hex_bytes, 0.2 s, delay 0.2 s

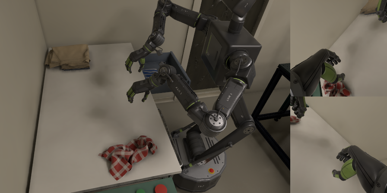R -11 757 1076, -11 99 -1, -94 -10 -32, 41, tips 15 19 124, 21 74 126, 4 75 125, -13 75 122, -28 77 109. L 11 755 831, -11 99 -2, 99 11 -6, 41, tips 15 -19 125, 21 -75 126, 4 -75 126, -13 -75 122, -28 -77 109. Base. Camera 1759, 4 66 75, 100 -6 0

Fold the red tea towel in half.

80080080080080080093B80080080080080080080080080080080080080080080080080080080080080093B8008008008008008008008008008008008008008008008DBA6A894
